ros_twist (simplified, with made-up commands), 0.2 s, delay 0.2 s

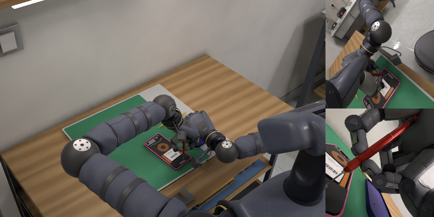R 608 -21 835, 77 -5 -64, 62 31 72, 0, tips 35 65 102, 21 42 64, 5 40 64, -10 38 59, -22 38 55. L 485 52 846, 4 17 -99, 0 99 17, 0, tips 17 -37 107, 18 -57 108, 7 -45 63, -10 -43 56, -22 -42 51. Base. Camera -283 470 1796, 69 -31 -66, -39 -92 2

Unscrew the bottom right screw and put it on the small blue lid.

right_twist: {linear: {x: 0.000, y: 0.000, z: 0.000}, angular: {x: 0.00, y: 0.00, z: 0.00}}
right_gripper: {position: 0.000}
right_thumb: {thumb_x: 0.000, thumb_y: 0.000, thumb_z: 0.000}
right_index: {index_x: 0.000, index_y: 0.000, index_z: 0.000}
right_middle: {middle_x: 0.000, middle_y: 0.000, middle_z: 0.000}
right_ring: {ring_x: 0.000, ring_y: 0.000, ring_z: 0.000}
right_little: {little_x: 0.000, little_y: 0.000, little_z: 0.000}
left_twist: {linear: {x: 0.000, y: 0.000, z: 0.000}, angular: {x: 0.00, y: 0.00, z: 0.10}}
left_gripper: {position: 0.000}
left_thumb: {thumb_x: 0.000, thumb_y: 0.000, thumb_z: 0.000}
left_index: {index_x: 0.000, index_y: 0.000, index_z: 0.000}
left_middle: {middle_x: 0.000, middle_y: 0.000, middle_z: 0.000}
left_ring: {ring_x: 0.000, ring_y: 0.000, ring_z: 0.000}
left_little: {little_x: 0.000, little_y: 0.000, little_z: 0.000}
cmd_vel: {linear: {x: 0.000, y: 0.000}, angular: {z: 0.00}}
